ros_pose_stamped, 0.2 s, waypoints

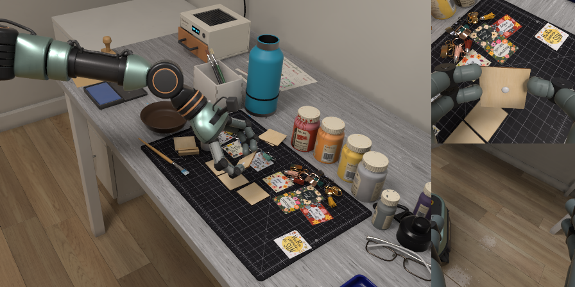R 394 -344 745, 30 83 -46, 95 -21 24, 126, tips 0 -75 146, 12 74 147, -12 74 147. L 565 586 842, 74 -10 -66, -19 -98 -6, 43, tips 0 32 130, 12 -28 131, -12 -28 131. Camera 607 -136 1444, -12 78 -61, 98 18 3
right_pose: {position: {x: 0.3944, y: -0.3444, z: 0.7446}, orientation: {x: -0.627, y: -0.582, z: -0.461, w: 0.238}}
right_gripper: {position: 0.1261}
right_thumb: {thumb_x: 0.0000, thumb_y: -0.0749, thumb_z: 0.1456}
right_index: {index_x: 0.0115, index_y: 0.0736, index_z: 0.1467}
right_middle: {middle_x: -0.0115, middle_y: 0.0736, middle_z: 0.1467}
left_pose: {position: {x: 0.5650, y: 0.5862, z: 0.8417}, orientation: {x: 0.906, y: -0.098, z: 0.412, w: 0.013}}
left_gripper: {position: 0.0433}
left_thumb: {thumb_x: 0.0000, thumb_y: 0.0320, thumb_z: 0.1297}
left_index: {index_x: 0.0115, index_y: -0.0284, index_z: 0.1314}
left_middle: {middle_x: -0.0115, middle_y: -0.0284, middle_z: 0.1308}

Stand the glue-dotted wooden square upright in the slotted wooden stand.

right_pose: {position: {x: 0.3942, y: -0.3444, z: 0.7446}, orientation: {x: -0.627, y: -0.581, z: -0.461, w: 0.238}}
left_pose: {position: {x: 0.5604, y: 0.5941, z: 0.8408}, orientation: {x: 0.877, y: -0.063, z: 0.475, w: -0.015}}
left_gripper: {position: 0.0286}
left_thumb: {thumb_x: 0.0000, thumb_y: 0.0263, thumb_z: 0.1275}
left_index: {index_x: 0.0115, index_y: -0.0227, index_z: 0.1298}
left_middle: {middle_x: -0.0115, middle_y: -0.0227, middle_z: 0.1289}
